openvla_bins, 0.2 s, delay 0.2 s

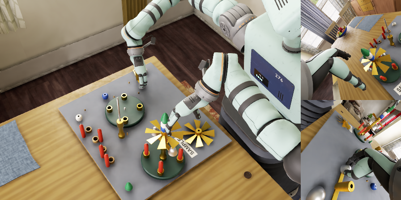R -33 -71 1380, 2 67 74, 16 73 -66, 15, tips 11 25 104, 20 51 105, 6 54 106. L 91 65 961, 0 65 76, 87 -38 31, 81, tips 13 10 103, 18 -89 104, 3 -90 105. Camera 1049, 0 -65 -76

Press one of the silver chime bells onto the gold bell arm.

128 127 127 128 128 128 67 128 127 128 128 130 128 128 130 128 128 128 128 128 128 128 255 128 128 128 128 128 128 128 128 128
